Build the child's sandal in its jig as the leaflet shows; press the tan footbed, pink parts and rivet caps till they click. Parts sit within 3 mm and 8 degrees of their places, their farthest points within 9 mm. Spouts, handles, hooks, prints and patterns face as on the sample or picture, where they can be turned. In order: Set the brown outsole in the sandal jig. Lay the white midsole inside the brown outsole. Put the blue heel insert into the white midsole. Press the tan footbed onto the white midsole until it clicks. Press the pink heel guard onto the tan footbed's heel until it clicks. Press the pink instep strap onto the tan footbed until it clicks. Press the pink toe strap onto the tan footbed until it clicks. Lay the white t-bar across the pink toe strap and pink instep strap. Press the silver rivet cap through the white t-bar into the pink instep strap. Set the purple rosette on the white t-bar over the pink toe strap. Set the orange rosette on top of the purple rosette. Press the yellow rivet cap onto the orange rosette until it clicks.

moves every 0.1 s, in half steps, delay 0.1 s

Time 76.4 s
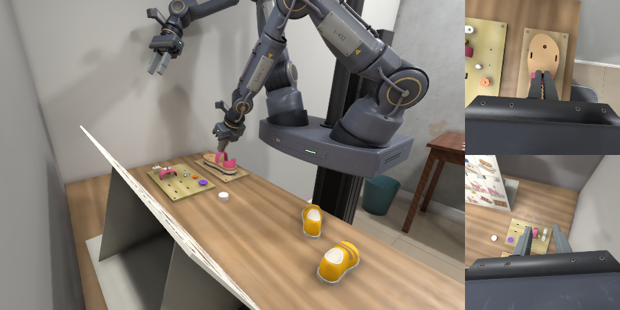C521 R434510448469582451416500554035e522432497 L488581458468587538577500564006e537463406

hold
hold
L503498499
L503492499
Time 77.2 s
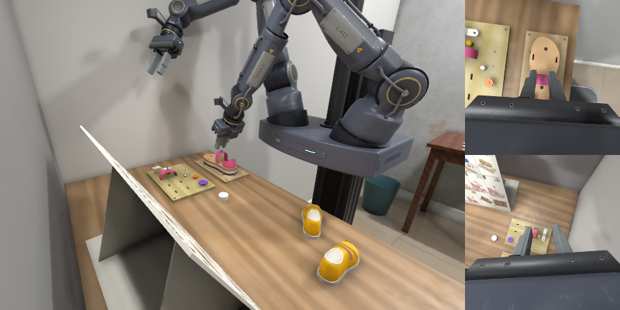C521 R434510448469582451416500554035e522432497 L486575456468587538577500564020e539459406

L443474464500502500508e493508466
L425486453
L419498451
L418506449
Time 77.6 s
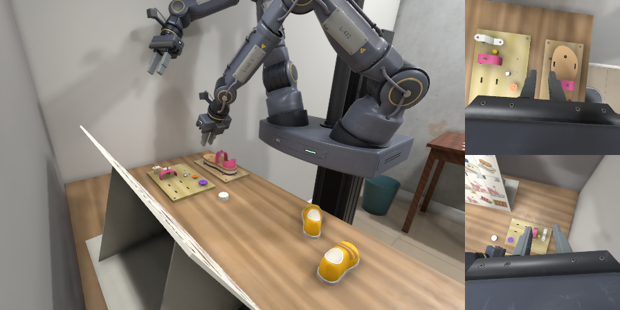C521 R434510448469582451416500554035e522432497 L471572447469587538577500563020e536464399

L418510449501502503500
L421518452
L421524452
L432532458500500500500
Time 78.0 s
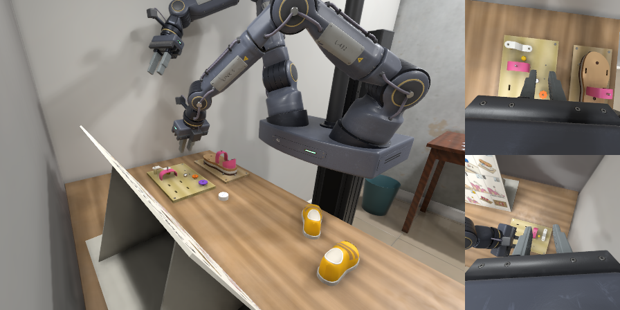C521 R434510448469582451416500554035e522432497 L452576437469587539578500562028e529476394

L446538465
L463536477
L479526487499500502500
L493512496
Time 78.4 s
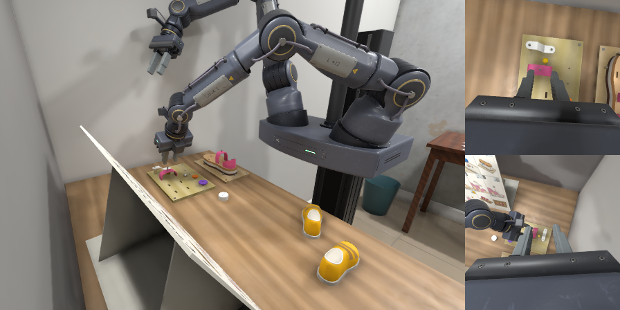C521 R434510448469582451416500554035e522432497 L444584431469587539578500562028e525488393

hold
hold
hold
L501506503
L497516508500502500500
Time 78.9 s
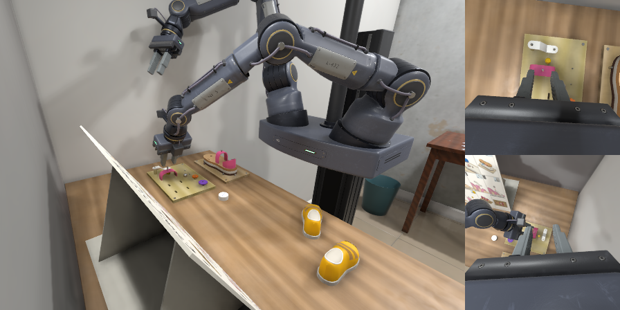C521 R434510448469582451416500554035e522432497 L443584431469587539578500562028e524489394

L493524515
L490526516
L494522513
L497512508
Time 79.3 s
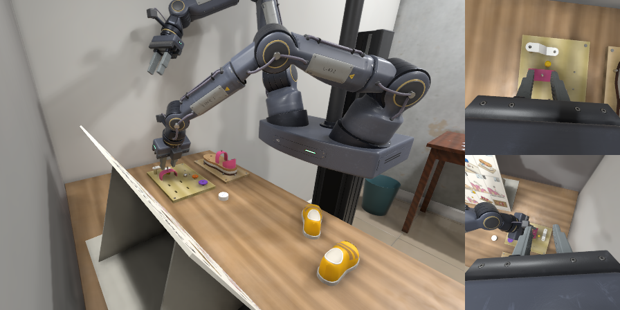C521 R434510448469582451416500554035e522432497 L441590434470587539579500561028e522495396

hold
hold
L503498499499500502472
hold
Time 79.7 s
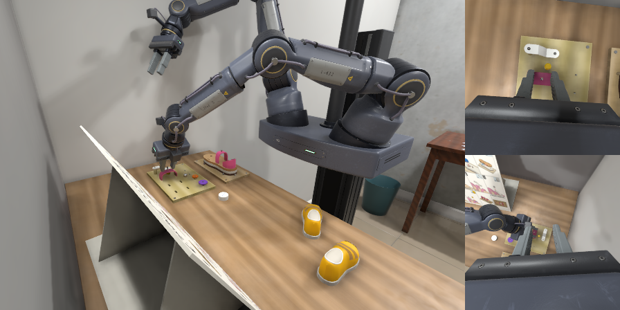C521 R434510448469582451416500554035e522432497 L441591435469587539579500561028e522496397

hold
hold
hold
hold
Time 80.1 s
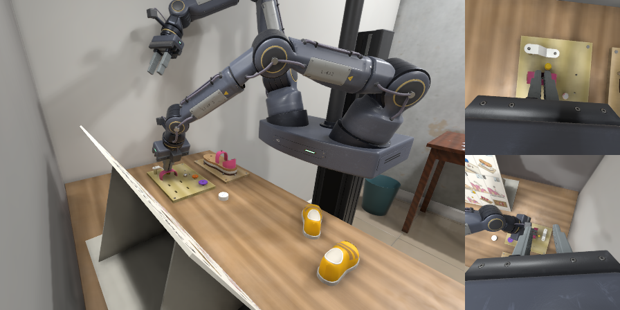C521 R434510448469582451416500554035e522432497 L441591435469587539579501561004e522496397

hold
hold
L503490499
L506480502
L515466511
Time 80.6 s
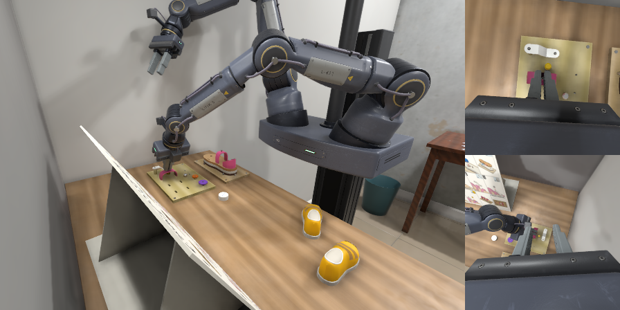C521 R434510448469582451416500554035e522432497 L441590435469587539579501561004e523494397

L530454523
L550452538
L569460553
L582470564
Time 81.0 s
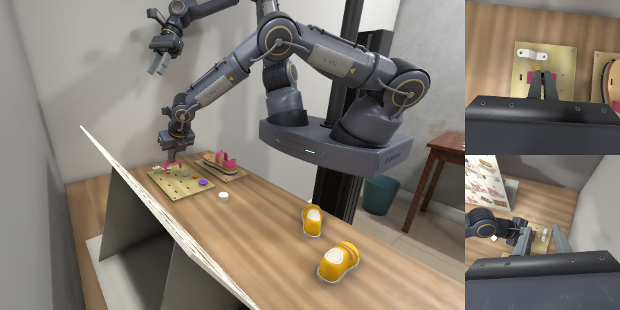C521 R434510448469582451416500554035e522432497 L448581441468587539579501562004e527480399

L585482567e524448523
L585492567e522458529
L585498567
L583506566
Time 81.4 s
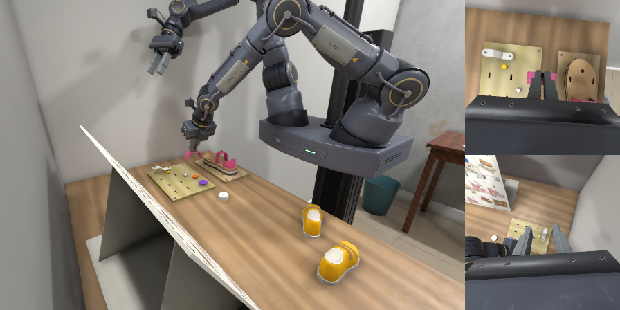C521 R434510448469582451416500554035e522432497 L466578455469587539579501562004e532469406

L573514559
L554516541
L536514525
L518508510
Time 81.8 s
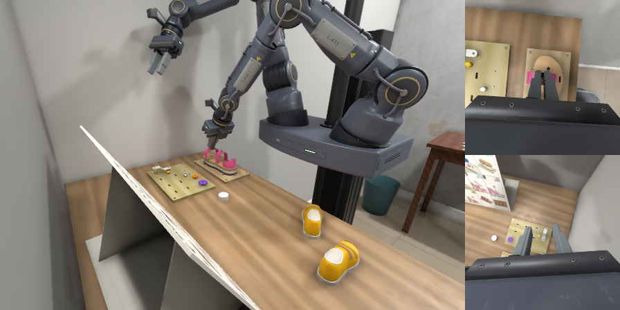C521 R434510448469582451416500554035e522432497 L480581466469587539579501561004e535467414

hold
hold
L502498501
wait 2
L500502500
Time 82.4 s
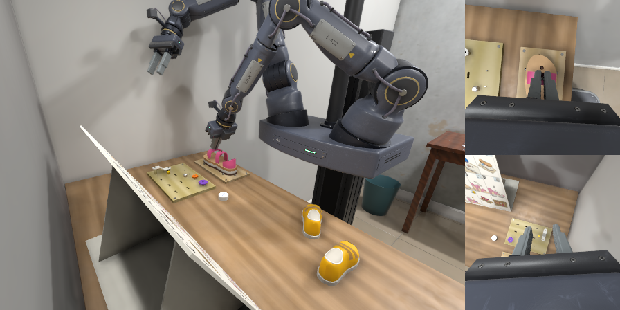C521 R434510448469582451416500554035e522432497 L481582467469587539579501561004e534467414

L500506500
L502510501
L502510501
L503510499
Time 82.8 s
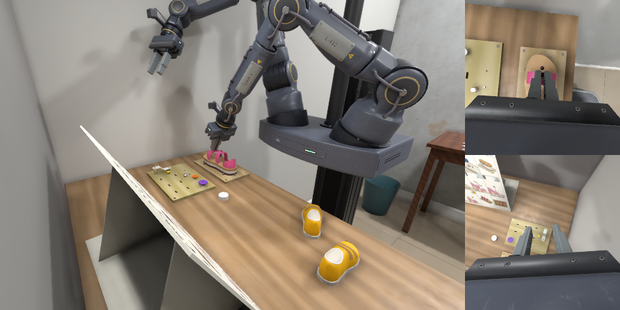C521 R434510448469582451416500554035e522432497 L481584468469587539579501561004e533469415

hold
L503504499500498500500
hold
hold
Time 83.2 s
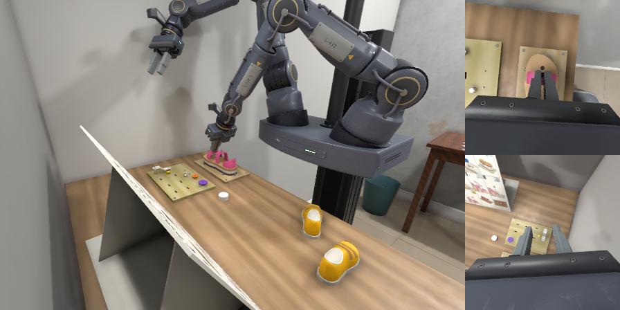C521 R434510448469582451416500554035e522432497 L481584468468586539578500562004e533469415

L504514499
L507524498499502497500
L509532499497502495500
L509540499
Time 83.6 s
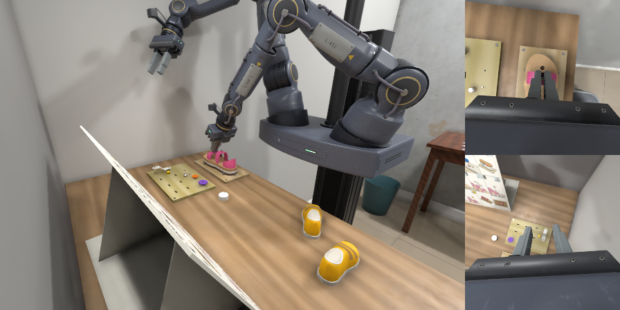C521 R434510448469582451416500554035e522432497 L481584468469587539579500562004e533470414

L511544498
L511546498496500494500
hold
hold
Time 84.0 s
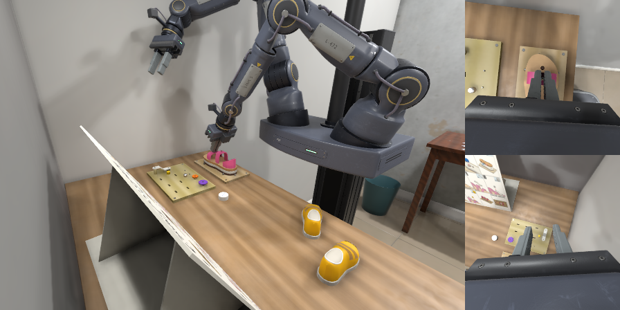C521 R434510448469582452416500554035e522432497 L481584468469586540579500562005e533470414

L507522498497500497500
L504502499498500499500
L502496501
L502494501499500502500
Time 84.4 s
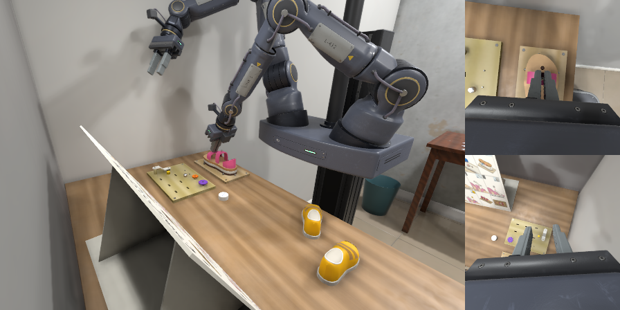C521 R433510448469582451416500554035e522433497 L480584468469587539579500562005e533470414

L502492501
hold
L502492501
hold
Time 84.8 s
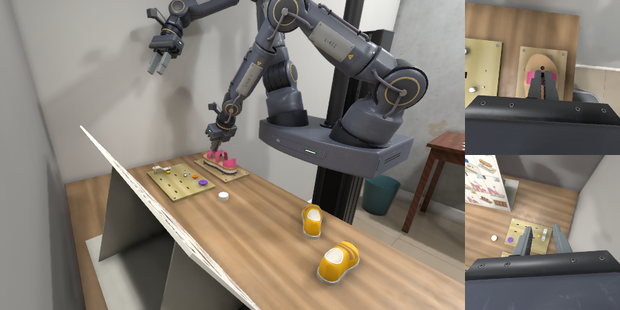C521 R434510448469582451416500554035e522432497 L481584468468586539578501562005e534469415

hold
hold
R503512497 L502504501
R503528497503504499500 L502508501
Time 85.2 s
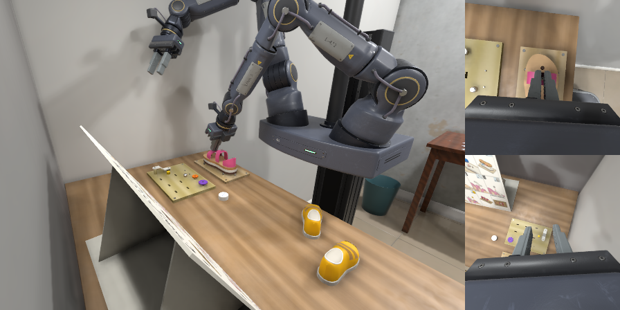C521 R434511448469582451416500554035e522432496 L481584468468586539578501562004e533469415

R502552494505508497500
R501574492505510497493 L502500501500500500516
R501588492504510495500
R501594492504512495500 L502498501
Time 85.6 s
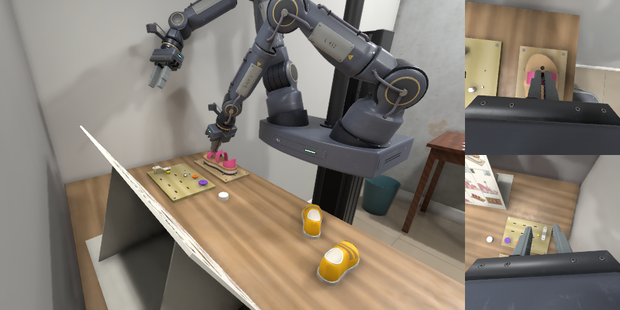C521 R433526447468584456420501560030e516434489 L481584468469587539578500562009e533470415

R503598492506512496500 L503492499
R503598492506512496500 L504484495
R503594492506512496500 L507466485500492500500
R503596492506514496500 L512450472500484500515
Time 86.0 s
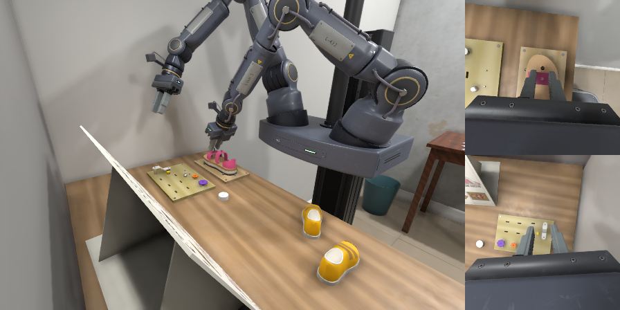C521 R433548445468587463426501567028e504439480 L481581466467586538577501564020e535466414

R502596494506514496500 L519446451500478500500
R502598494506512496500 L524448428500472500500
R500594494506512496500 L529460415500470500500
R502594494506512496500 L532470407500468500500
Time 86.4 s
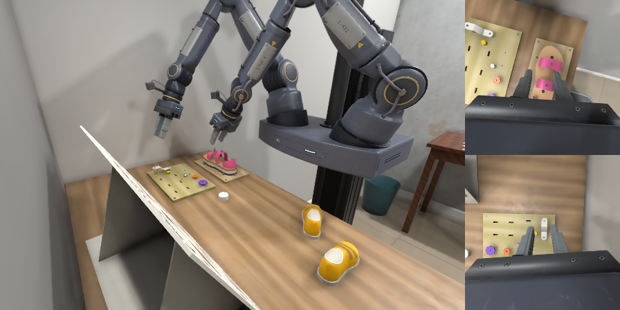C521 R433569444468590470433501574028e490449475 L485570453461586532563500577035e544454410

R503592497506512496500 L532480401500468500500
R503582497505510497500 L534486400500468500500
R501558498503508499500 L534494400500468500500
R503536499501506498500 L534500400500468500500
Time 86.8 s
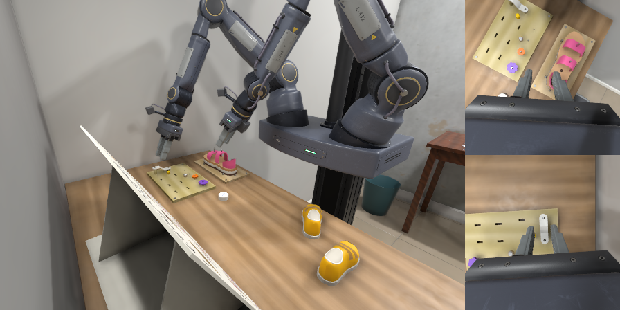C521 R433587443468592475439500579028e479461474 L492567431454586522543500590035e551447400

R503514499 L533508410501470498500e513492462
L530512417501472498500e509498467
L522514440498480499500e501504473
L514512460498488499500e496506480
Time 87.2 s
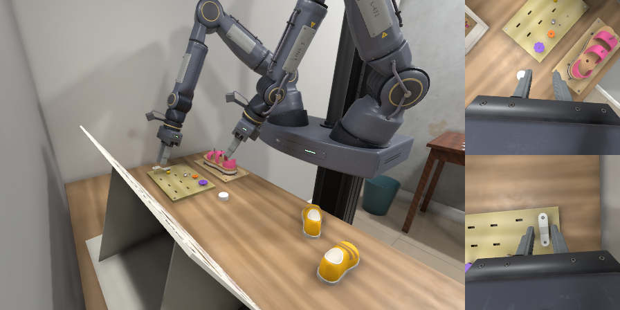C521 R433589443469592476439500580028e478463475 L498569414451586512524500597035e553446391

L506506483500494500500e496504492
L504502495e498502499
Le497502501
hold
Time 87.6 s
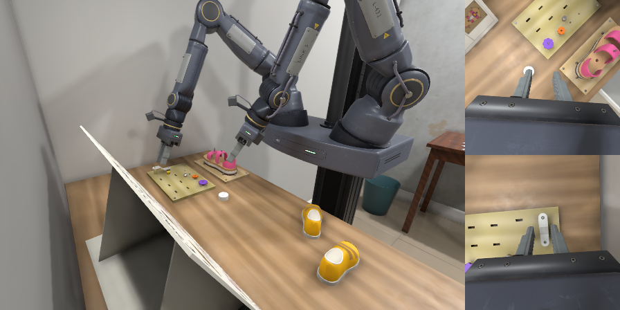C521 R433589443469592476439500579028e478463475 L498570411451586511521500598035e553447390

R502500501502500501500
R502506501
R502514501
R501522503
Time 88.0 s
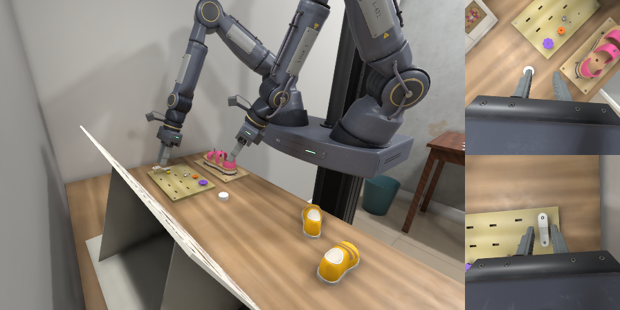C521 R432590443469592476439500579028e477464475 L498570412451586511521500598035e553447390

R501526503
R502520501
R502512501
R502504501
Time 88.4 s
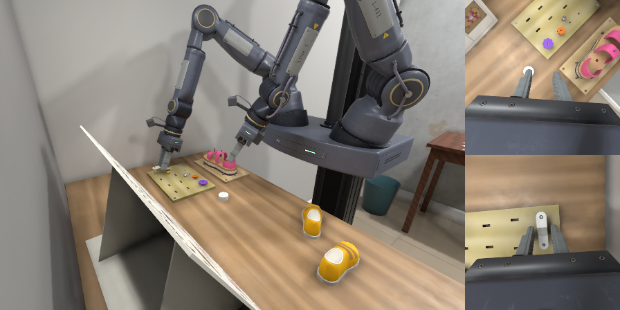C521 R432595443469592476439500580028e474469478 L498570412451586511522500598035e553447390

hold
hold
R503498499500500500472
hold
hold
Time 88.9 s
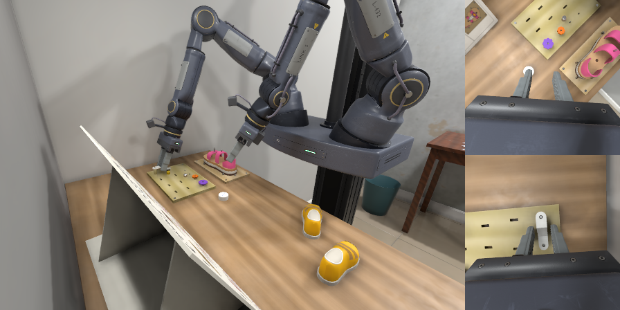C521 R432595443469592476439500579020e474469478 L498570412451586511522500598035e553447390

hold
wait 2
R504492501500498500500
R504484501500496500500
R508470501500490500500
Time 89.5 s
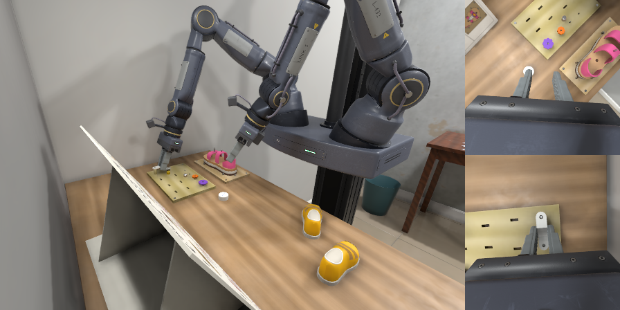C521 R432594443469592476439500579017e474468477 L498570412451586511522500598035e553447390

R515462501502480501500
R522460503500472500500
R531462508500466500500
R539468511500462500500
